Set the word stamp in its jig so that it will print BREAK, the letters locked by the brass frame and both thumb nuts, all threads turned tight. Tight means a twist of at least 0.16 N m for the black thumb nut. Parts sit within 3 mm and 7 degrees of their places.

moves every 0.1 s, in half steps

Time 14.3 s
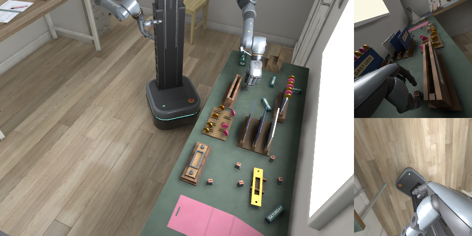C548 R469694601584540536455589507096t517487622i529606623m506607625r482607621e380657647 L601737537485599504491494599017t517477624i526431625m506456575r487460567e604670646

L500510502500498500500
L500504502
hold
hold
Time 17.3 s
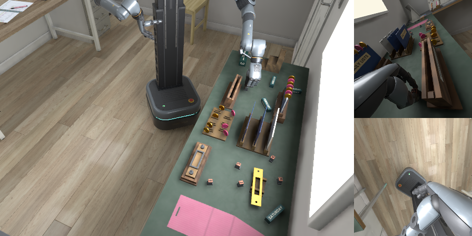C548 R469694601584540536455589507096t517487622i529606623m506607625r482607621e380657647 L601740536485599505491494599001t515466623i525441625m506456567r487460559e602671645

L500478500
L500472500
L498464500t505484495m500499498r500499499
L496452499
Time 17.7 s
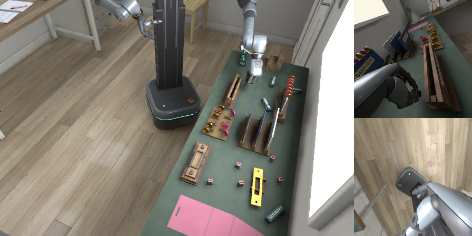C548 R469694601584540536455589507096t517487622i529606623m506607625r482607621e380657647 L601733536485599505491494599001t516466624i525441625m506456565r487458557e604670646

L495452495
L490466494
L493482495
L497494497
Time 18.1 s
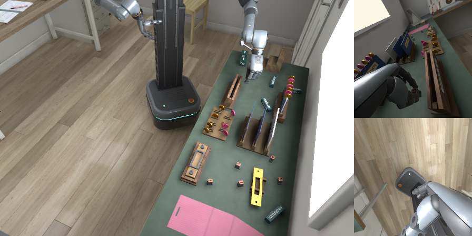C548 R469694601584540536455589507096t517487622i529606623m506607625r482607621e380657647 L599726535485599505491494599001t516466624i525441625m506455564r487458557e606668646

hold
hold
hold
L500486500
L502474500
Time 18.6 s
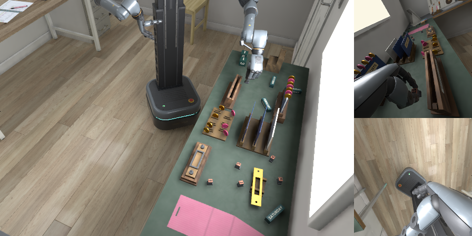C548 R469694601584540536455589507096t517487622i529606623m506607625r482607621e380657647 L599725535485599505491493599001t516466624i525441625m506455564r487458557e606667646

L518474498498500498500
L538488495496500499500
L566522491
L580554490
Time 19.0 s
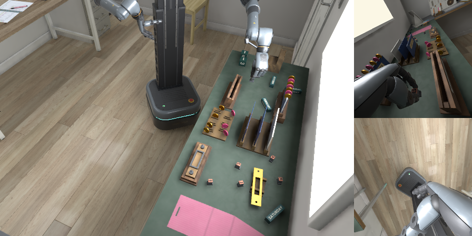C548 R469694601584540536455589507096t517487622i529606623m506607625r482607621e380657647 L608724534486599503491495599001t516466624i525441625m506455564r487458557e607665645

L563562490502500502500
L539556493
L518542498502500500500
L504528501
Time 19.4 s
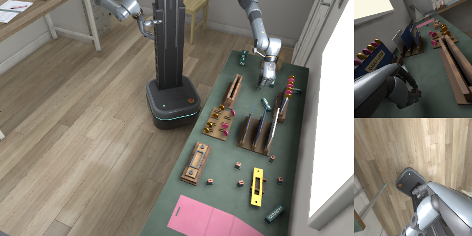C548 R469694601584540536455589507096t517487622i529606623m506607625r482607621e380657647 L618736533484599505491493599001t516466624i525441625m506455564r487458557e603666638

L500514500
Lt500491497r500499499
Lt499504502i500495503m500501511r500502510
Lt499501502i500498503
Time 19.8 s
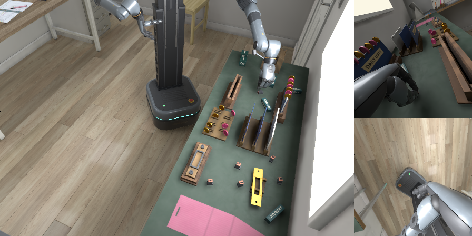C548 R469694601584540536455589507096t517487622i529606623m506607625r482607621e380657647 L618738533485599505491493599000t517459622i524448623m506456566r487458558e602666637

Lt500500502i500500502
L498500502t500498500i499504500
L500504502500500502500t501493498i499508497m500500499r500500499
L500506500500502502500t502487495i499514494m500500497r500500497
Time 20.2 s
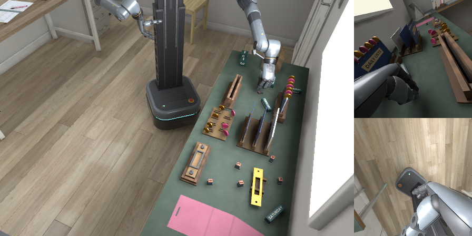C548 R469694601584540536455589507096t517487622i529606623m506607625r482607621e380657647 L618738533484599505491493599000t516459624i524448625m506456574r487460567e602666637

Lt502484494i499516493
Lt501493498i499506498m500500497r500500497
Lt502498499i500502499m500500497r500500497
Lt501502500i500498500m500500498r500500499
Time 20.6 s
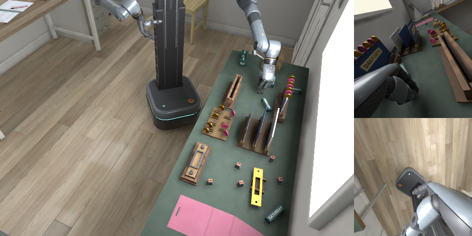C548 R469694601584540536455589507096t517487622i529606623m506607625r482607621e380657647 L618739533484599506492493599000t515458623i524449625m506456570r487460563e602666637

Lt501513501i501488502m500500502r500500502
Lt501522501i502478501m500500505r500500504
Lt500522500i502479500r500500504
Lt500514499
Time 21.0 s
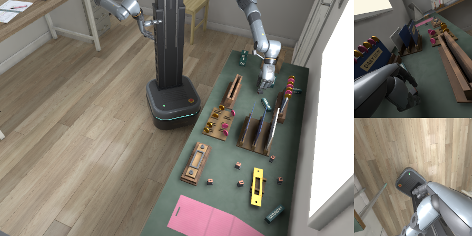C548 R469694601584540536455589507096t517487622i529606623m506607625r482607621e380657647 L618739533484599506492493599017t516477624i526430626m506456574r487460566e602666637

hold
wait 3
Lt501500501
hold
hold
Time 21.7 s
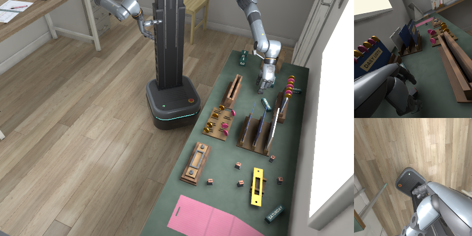C548 R469694601584540536455589507096t517487622i529606623m506607625r482607621e380657647 L618739533484599506492493599026t517483624i526425625m506456575r487460567e602666637

L500494500
L500484500
L500478502
L500478502
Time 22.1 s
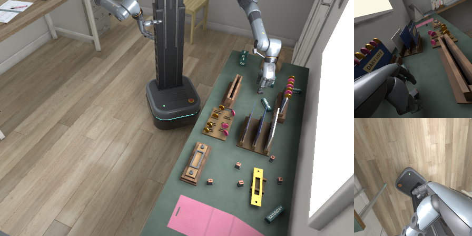C548 R469694601584540536455589507096t517487622i529606623m506607625r482607621e380657647 L618736533484599505492493599025t517483624i526425625m506456575r487460567e603666638

L500484500
hold
hold
L500490502500502500500
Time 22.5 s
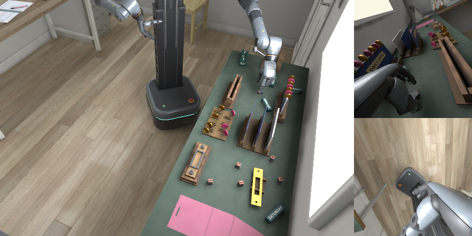C548 R469694601584540536455589507096t517487622i529606623m506607625r482607621e380657647 L618734533484599506492493599025t517483624i526425625m506456575r487460567e604665638

L502478508497510497500t500501500i500499500
L503474524488528484500
L507476539477546470500
L509480547462550461500
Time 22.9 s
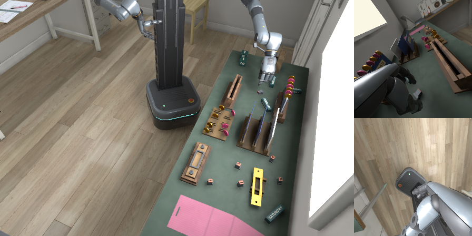C548 R469694601584540536455589507096t517487622i529606623m506607625r482607621e380657647 L619729537497600499512502599026t517483624i526424625m506456575r487460567e609665647

L507482548453548455500
L505486548455548457500
L504486544465550463500
L507486539483548471500
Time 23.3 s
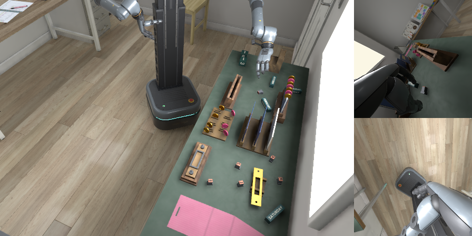C548 R469694601584540536455589507096t517487622i529606623m506607625r482607621e380657647 L620725547520591465552520583027t517483624i526424625m506456575r487460567e616662667

L509488537500546475500
L507486539513550475500
L506484544517554476500
L507486537514546482500
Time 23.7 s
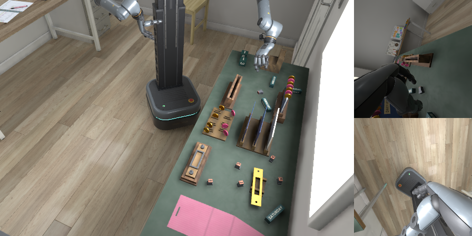C548 R469694601584540536455589507096t517487622i529606623m506607625r482607621e380657647 L622722556524589461582503557027t517483624i526424625m506456575r487460567e620652669

L506492525511530487500
L503496512507514494500
hold
hold
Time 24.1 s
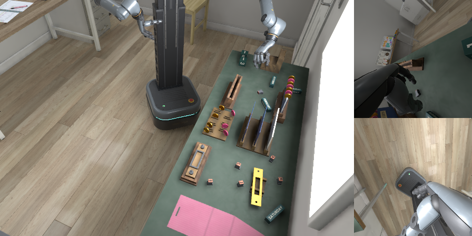C548 R469694601584540536455589507096t517487622i529606623m506607625r482607621e380657647 L623721559523590462589496545027t517483624i526424625m506456575r487460567e621650669

hold
B501500499
B509500494
B523500484
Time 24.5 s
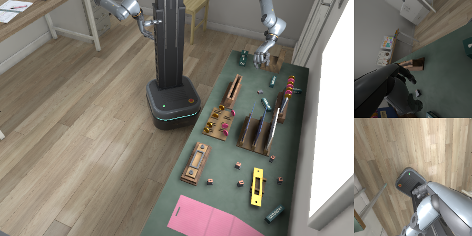C548 R469694600584540536455589507096t517487622i529606623m506607625r482607621e380657646 L622721558523590462589496545027t517483624i526424625m506456575r487460567e621650667

B538499472
L501508487502502500500 B548498464
B552498461
L497502497 B551498465
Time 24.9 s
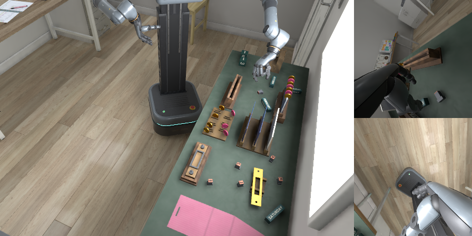C548 R467694583588540527456589512096t517487622i529606623m506607625r482607621e383657639 L615722525519590460594496535027t517483624i526424625m506456575r487460567e625651635

B543499471
B531499480
B515500490
L502494508
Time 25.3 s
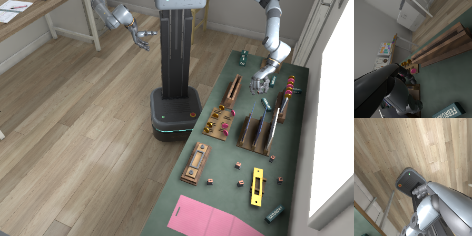C548 R464694571589540521457589515096t517487622i529606623m506607625r482607621e384657633 L608722503516590459596495528027t517483624i526424625m506456575r487460567e625650612

L502494510
hold
hold
hold
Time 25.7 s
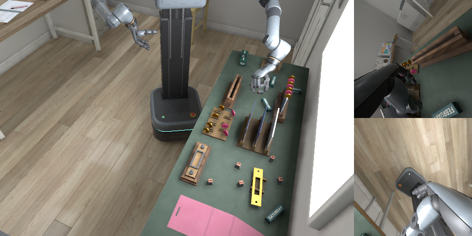C548 R464694573589540521457589514096t517487622i529606623m506607625r482607621e384657633 L609721505516590459596496529027t517483624i526424625m506456575r487460567e625650613

hold
hold
hold
hold
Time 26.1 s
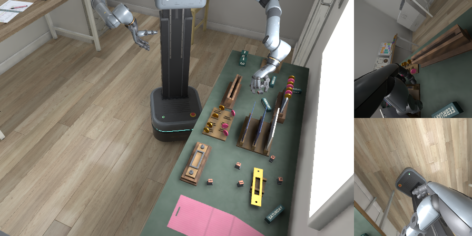C548 R464694572589540521457589514096t517487622i529606623m506607625r482607621e384657633 L609721505516590459596496529027t517483624i526424625m506456575r487460567e625650613

L501502506506508492500
L503504514514518482500
L508506525526534471500
L510512537537548465500
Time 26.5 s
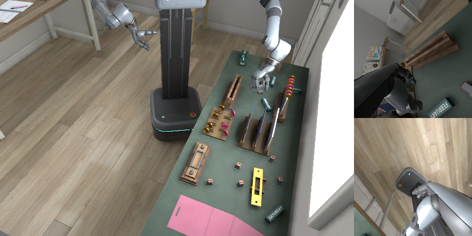C548 R464694572589540521457589514096t517487622i529606623m506607625r482607621e384657633 L610722509522592466597481513027t517483624i526424625m506456575r487460567e625649609

L511514540542554462500
L512516544549556462500
L514518544554556465500
L514522544556556467500
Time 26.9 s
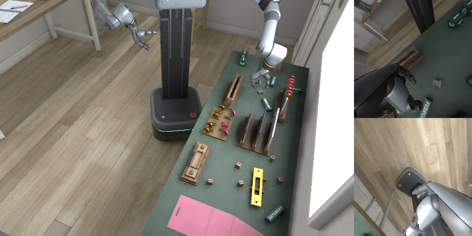C548 R464694572589540521457589514096t517487622i529606623m506607625r482607621e384657633 L614726519538592487584460463027t517483624i526424625m506456575r487460567e620648596

L511526540562550467500
L508530535565540469500
L506534527558530474500
L505538521543522482500
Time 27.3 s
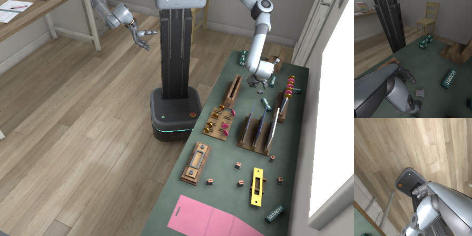C548 R464694572589540521457589515096t517487622i529606623m506607625r482607621e384657633 L617731527556582513559472424027t517483624i526424625m506456575r487460567e606653579

L501532514522512491500
L499526506507504496500
L500514502
hold
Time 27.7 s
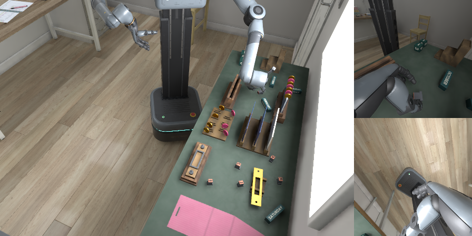C548 R464694572589540521457589514096t517487622i529606623m506607625r482607621e384657633 L617737529560578518553478418027t517483624i526424625m506456575r487460567e599657575

hold
hold
L504508501
L507518505500498500500
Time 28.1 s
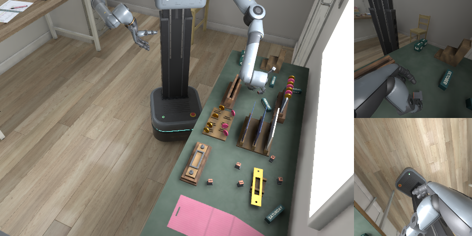C548 R464694572589540521457589514096t517487622i529606623m506607625r482607621e384657633 L618737529560578518553478418027t517483624i526424625m506456575r487460567e598657575

L507524503500496500500
L504524501
L502520502
L500518500
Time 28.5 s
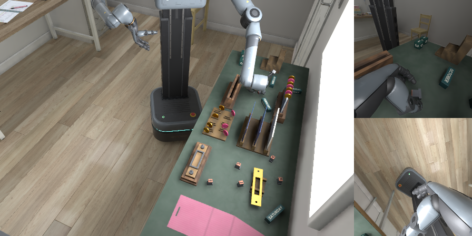C548 R464694572589540521457589515096t517487622i529606623m506607625r482607621e384657633 L619742530560578519555478419027t517483624i526424625m506456575r487460567e594660574

L498514500
L498508500
hold
hold
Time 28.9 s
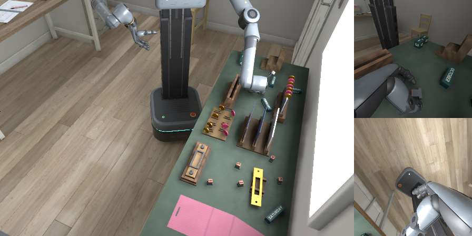C548 R464694572589540521457589514096t517487622i529606623m506607625r482607621e384657633 L619743530560577520555478419026t517483624i526425625m506456575r487460567e592661573

L500506498t500496500i500503500
L500504498t500494500i500505500
hold
Lt500495500i500505500
Lt500495500i500505500
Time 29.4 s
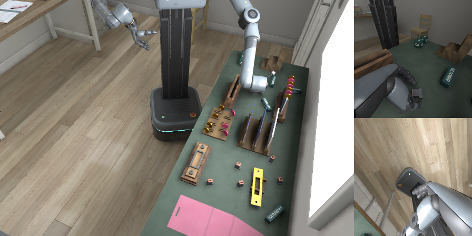C548 R464694572589540521457589514096t517487622i529606623m506607625r482607621e384657633 L619744530560578519555478419018t517478624i526429625m506456575r487460567e592661573

Lt500495500i500505500
Lt500495500i500505500
Lt500495500i500505500
Lt500495500i500506500
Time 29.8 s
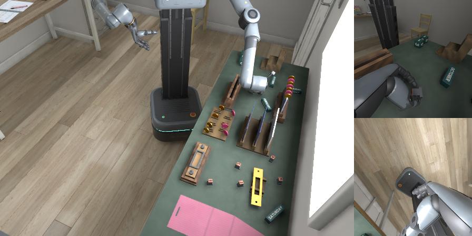C548 R464694572589540521457589514096t517487622i529606623m506607625r482607621e384657633 L619744530560578519555478419010t517472624i525434625m506456575r487460567e593661573

Lt500495500i500506500
Lt500494500i500506500
Lt500498499i500502499
L502492500t500493498i499507498m500500499r500500499
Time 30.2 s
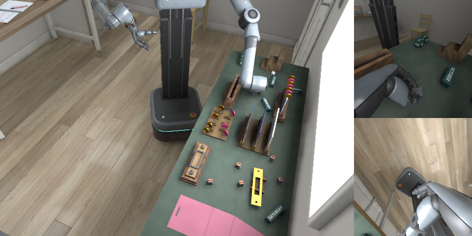C548 R464694572589540521457589514096t517487622i529606623m506607625r482607621e384657633 L619744529560578519555478419004t517468624i525438626m506456575r487460567e593661573

L502480500t501488496i499512496m500500497r500500497
L502472500493498504500t501490497i499510497
L502468502482492510500t502494498i500506498m500500497r500500497
L508470506464484523500t502494498i499507497m500500497r500500497e597460566
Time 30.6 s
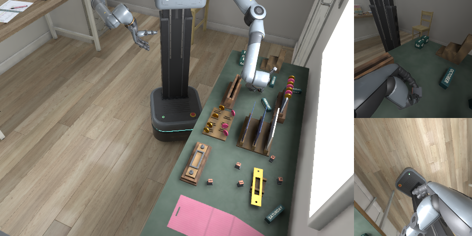C548 R464694572589540521457589515096t517487622i529606623m506607625r482607621e384657633 L619739529557581515557474422003t516467623i525439625m506456571r487460564e602657578

L512474508447478537500t502492498i499508497m500500497r500500497e609456598
L514480509439472547500t502490497i499510496m500500497r500500497e597464619
L514482509438468553500t502488497i499511497m500500497r500500497e577466620
L514484509441468557500t503487496i499512496m500500497
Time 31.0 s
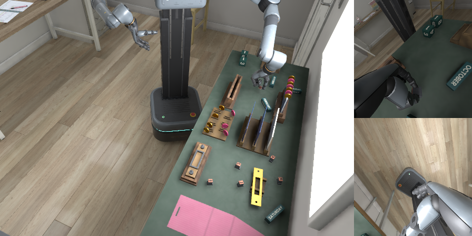C548 R464694572589540521457589514096t517487622i529606623m506607625r482607621e384657633 L620735531528595485580468449003t516467623i525440625m506456568r487460560e623648602

L514488507446470560500t503486496i499513495m500500497r500499498
L514494507449470563500i499514495m500500497
L516498507451468565500m500499498r500499499
L518508508457472563500r500499499
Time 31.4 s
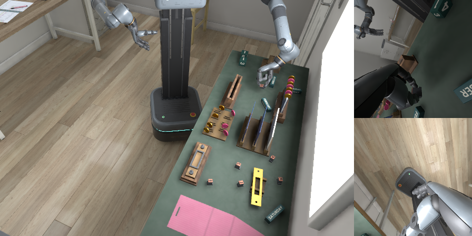C548 R464694572589540521457589514096t517487622i529606623m506607625r482607621e384657633 L621733531493587451597496477003t516467623i525440625m506456564r487459558e627649621

L516520509462478560500
L510530506475484543500e465574500
L503532503488492519500
L498522502497498505500t504488497i499511496r500499499
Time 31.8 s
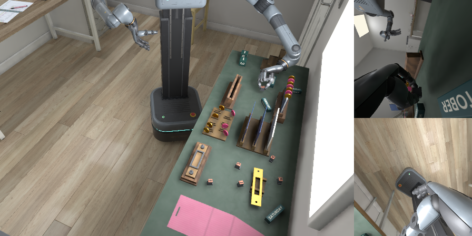C548 R464694572589540521457589514096t517487622i529606623m506607625r482607621e384657633 L622737531474571434597522487003t516467623i525440625m506455564r487458557e621662622

L498508500t503493498i499507497m500500499
Lt503494499i499506498m500500501r500499500
Lr500500501
L500502500
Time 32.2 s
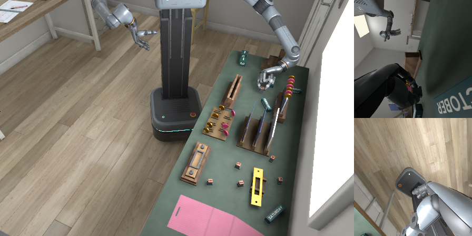C548 R464694572589540521457589514096t517487622i529606623m506607625r482607621e384657633 L622738531474571434597523487004t517468624i525439625m506455564r486457557e621663621

L500504500
L498508500497500503500
L498510502
L500512502497502503500
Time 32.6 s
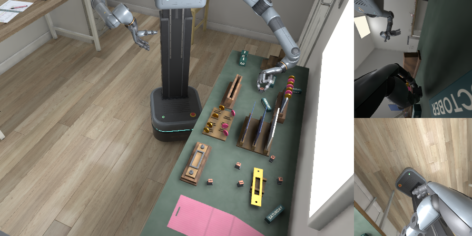C548 R464694572589540521457589515096t517487622i529606623m506607625r482607621e384657633 L622740532474569433596524486004t517468624i525439625m506455565r486457557e620664621

L500510500495502503500
L500510500495500503500
L500508502
hold
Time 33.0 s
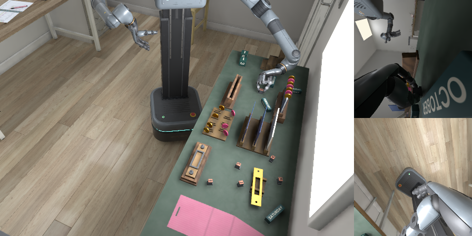C548 R464694572589540521457589515096t517487622i529606623m506607625r482607621e384657633 L622742532472567431596525485004t517468624i525439625m506455565r486457557e618666619

hold
hold
L502502500
L502504500
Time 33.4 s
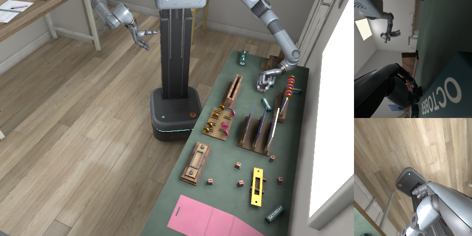C548 R464694572589540521457589514096t517487622i529606623m506607625r482607621e384657633 L622742532472567431596525485004t517468624i525439625m506455565r486457557e618666618

hold
hold
Lt501495498i500505498
Lt500498500i500502500
Lt500501500i500499500
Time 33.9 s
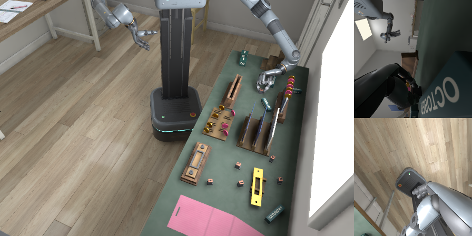C548 R464694572589540521457589514096t517487622i529606623m506607625r482607621e384657633 L622742532472567431596525485005t517468624i525438625m506455565r486457557e618667618

Lt500501500i500499500
Lt500502500i500498500
Lt501503500i500498500
Lt501507500i501495500m500500502r500501501
Lt500511500i501490500m500501505r500501505
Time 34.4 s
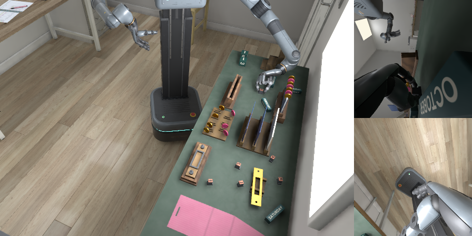C548 R464694572589540521457589514096t517487622i529606623m506607625r482607621e384657633 L622743532472567431596525485012t517473624i525434625m506455566r487458558e618667618

Lt500513500i501488500m500501507r500501505
Lm500501507r500501506
Lm500500505r500501505
hold
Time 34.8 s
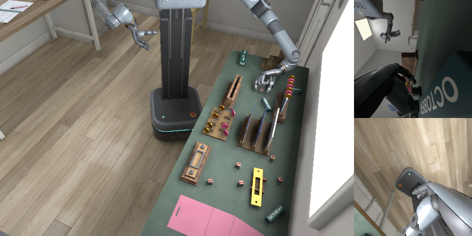C548 R464694572589540521457589514096t517487622i529606623m506607625r482607621e384657633 L622743532472567431596525485028t517484624i526423625m506456574r487459565e618667618

hold
Lm500500501
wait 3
L500492500r500500501
L500484500
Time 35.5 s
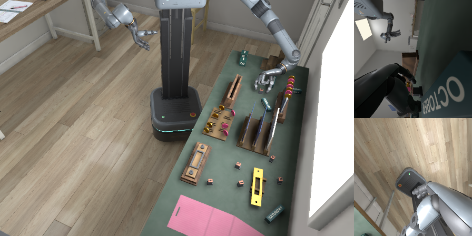C548 R464694572589540521457589515096t517487622i529606623m506607625r482607621e384657633 L622741532472567431596525485028t517485624i526423625m506456575r487459567e618666619

L500478500
L500474500
L500474500
L500478502e504500516
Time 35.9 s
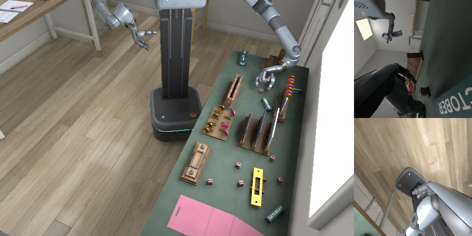C548 R464694572589540521457589514096t517487622i529606623m506607625r482607621e384657633 L622736532472567431596525485028t517485624i526423625m506456575r487459567e620664622

hold
L500496500
hold
hold
L498492498510500498500t500498500i500502500
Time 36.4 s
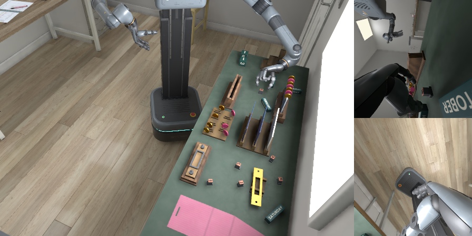C548 R464694572589540521457589514096t517487622i529606623m506607625r482607621e384657633 L622735532472567432596525485028t517485624i526423625m506456575r487459567e620664623

L497482497521498493500t500495499i500504499r500500499
L496474493538494487500t500498500i500502500r500501500
L492474492551492482500t500495499i500504499r500500499
L492492492547494483500t500501500i500499500r500500501
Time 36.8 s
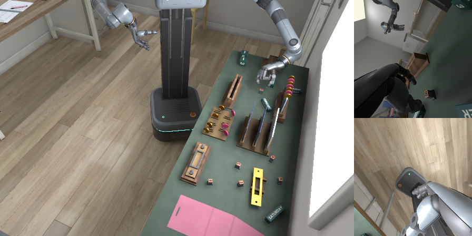C548 R464694572589540521457589514096t517487622i529606623m506607625r482607621e384657633 L621731531483587454598517496022t517480623i526427624m506456575r487460566e625656623

L494514493534496488500r500499500
L497524497519498494500r500500501
L498522498
L500512500
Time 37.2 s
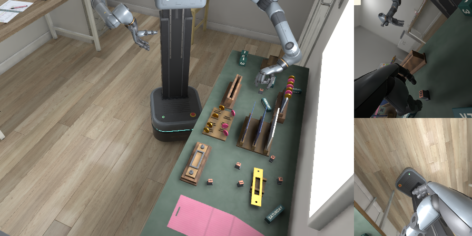C548 R464694572589540521457589515096t517487622i529606623m506607625r482607621e384657633 L621736531488593466599513500025t517482623i526425625m506456575r487460567e624656618

L500504502
Lr500500499
hold
hold
L500500500506500499500
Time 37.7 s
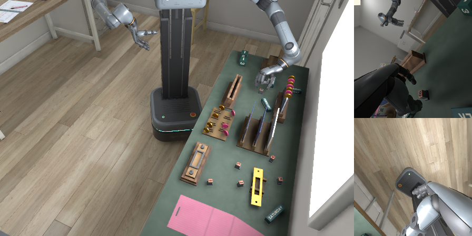C548 R464694572589540521457589515096t517487622i529606623m506607625r482607621e384657633 L621736531488593465599513500025t517483623i526425625m506456575r487460566e624656618

L500502498511498495500
L499502494519498492500
L499502494524500490500
L499502496521500493500
